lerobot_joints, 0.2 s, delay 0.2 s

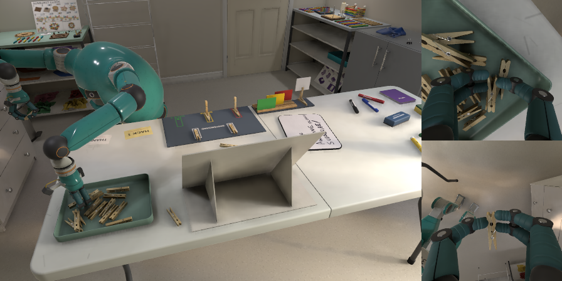R joints 121 68 -71 125 -80 91 -43, 424 -129 811, 1 -1 -100, 61 -79 1, 9, tips 0 -14 129, 12 12 130, -12 12 131. L joints 110 89 -83 69 -77 82 -92, 576 506 753, 0 0 -100, -12 -99 0, 10, tips 0 15 129, 12 -12 130, -12 -12 131. Torso joints 282. Base. Camera 844 1263 1451, -66 -49 -57, -58 81 -3
{"right_j1.pos": 120.8, "right_j2.pos": 68.3, "right_j3.pos": -70.7, "right_j4.pos": 125.2, "right_j5.pos": -79.6, "right_j6.pos": 91.2, "right_j7.pos": -42.7, "right_grip.pos": 7, "right_thumb_x.pos": 0.0, "right_thumb_y.pos": -14.0, "right_thumb_z.pos": 129.1, "right_index_x.pos": 11.5, "right_index_y.pos": 12.2, "right_index_z.pos": 130.2, "right_middle_x.pos": -11.5, "right_middle_y.pos": 12.4, "right_middle_z.pos": 130.7, "left_j1.pos": 109.7, "left_j2.pos": 88.8, "left_j3.pos": -83.4, "left_j4.pos": 69.4, "left_j5.pos": -77.2, "left_j6.pos": 81.7, "left_j7.pos": -91.8, "left_grip.pos": 8, "left_thumb_x.pos": 0.0, "left_thumb_y.pos": 14.8, "left_thumb_z.pos": 128.5, "left_index_x.pos": 11.5, "left_index_y.pos": -12.0, "left_index_z.pos": 130.4, "left_middle_x.pos": -11.5, "left_middle_y.pos": -12.2, "left_middle_z.pos": 130.5, "t1.pos": 282.4, "forward.pos": 0.0, "left.pos": 0.0, "turn_left.pos": 0.0}

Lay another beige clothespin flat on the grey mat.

{"right_j1.pos": 118.9, "right_j2.pos": 73.6, "right_j3.pos": -68.1, "right_j4.pos": 126.5, "right_j5.pos": -77.1, "right_j6.pos": 85.6, "right_j7.pos": -16.3, "right_grip.pos": 0, "right_thumb_x.pos": 0.0, "right_thumb_y.pos": -9.3, "right_thumb_z.pos": 126.5, "right_index_x.pos": 11.5, "right_index_y.pos": 7.4, "right_index_z.pos": 127.7, "right_middle_x.pos": -11.5, "right_middle_y.pos": 9.1, "right_middle_z.pos": 129.2, "left_j1.pos": 113.8, "left_j2.pos": 90.1, "left_j3.pos": -81.3, "left_j4.pos": 71.6, "left_j5.pos": -78.1, "left_j6.pos": 87.4, "left_j7.pos": -89.1, "left_grip.pos": 0, "left_thumb_x.pos": 0.0, "left_thumb_y.pos": 11.9, "left_thumb_z.pos": 127.1, "left_index_x.pos": 11.5, "left_index_y.pos": -8.6, "left_index_z.pos": 128.5, "left_middle_x.pos": -11.5, "left_middle_y.pos": -8.9, "left_middle_z.pos": 128.6, "t1.pos": 282.4, "forward.pos": 0.0, "left.pos": 0.1, "turn_left.pos": 0.0}
